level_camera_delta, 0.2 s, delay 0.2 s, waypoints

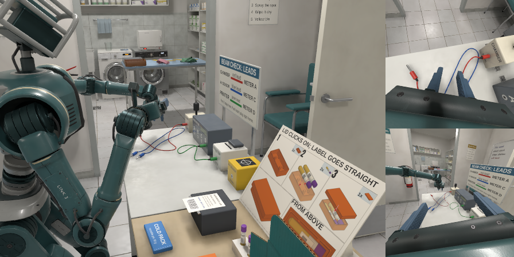R -144 274 974, 9 7 99, 95 -31 -6, 110. L -189 511 1601, 11 81 57, 99 -1 -16, 33. Base. Camera 611, 0 33 94, 100 1 0

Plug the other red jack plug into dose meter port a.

L450510470500437501500 B500500500
